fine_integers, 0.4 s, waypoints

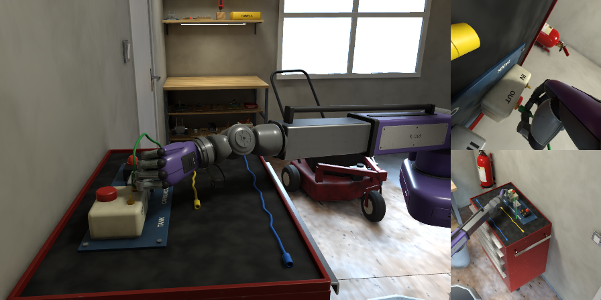R 722 648 89, 96 22 -14, -22 98 1, 0, tips 18 37 104, 19 56 103, 7 33 70, -8 29 64, -17 31 56. Camera 334 1229 363, 30 -90 -31, -95 -32 -1
72233,64815,8899,-1864,17087,1701,0,1779,3723,10444,1921,5603,10332,682,3258,6973,-761,2892,6378,-1710,3092,5622

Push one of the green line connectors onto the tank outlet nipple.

72200,64949,7924,-2027,17034,1505,34,1981,5438,9078,2320,4023,9145,680,3264,6968,-789,2830,6300,-1649,3082,5718
